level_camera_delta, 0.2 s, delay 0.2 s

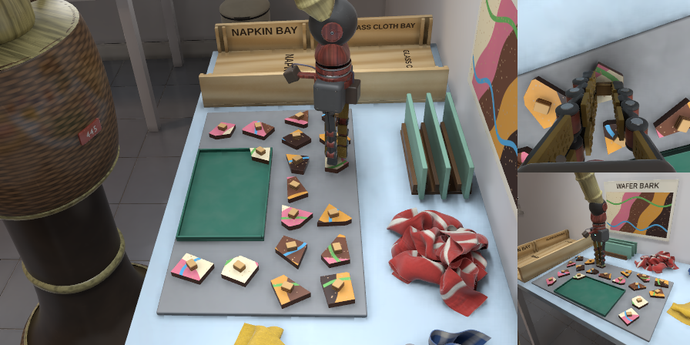R 87 724 923, 0 100 0, -36 0 -93, 17. Camera 768, -6 64 77, 100 9 0

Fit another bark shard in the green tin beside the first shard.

R493474500500509500498
